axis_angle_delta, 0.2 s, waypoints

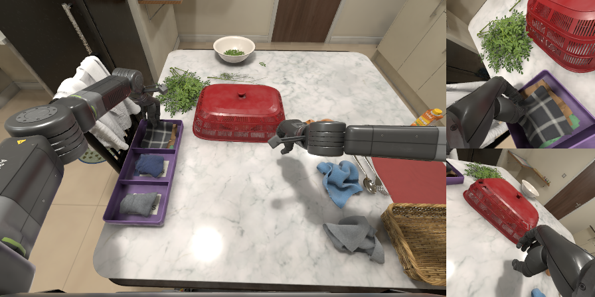R 466 -190 137, 11 1 -99, 99 10 11, 26, tips 15 27 124, 21 67 125, 4 68 125, -13 68 122, -28 70 110. L 642 276 59, -34 4 -94, -94 10 34, 0, tips 16 -38 124, 20 -52 126, 5 -52 126, -13 -47 122, -28 -49 109. Base. Head 0 52. Camera 80 0 641, 60 0 -80, 0 -100 0

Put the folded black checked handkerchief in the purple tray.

right position: 0.0 0.0 0.0; rotation: -0.38 -0.92 0.09 0.1; gripper: 2.5; thumb: 0.0 0.0 0.0; index: 0.0 0.0 0.0; middle: 0.0 0.0 0.0; ring: 0.0 -0.1 0.0; little: 0.0 0.0 0.0
left position: 0.0 -0.1 -0.5; rotation: -0.08 -1.00 0.00 5.5; thumb: 0.3 -3.3 -1.6; index: -0.1 2.0 -0.9; middle: 0.0 1.1 -0.6; ring: 0.0 0.0 0.0; little: 0.0 -0.1 0.0
base: 0.0 0.0 0.0
head: -0.1 -0.1
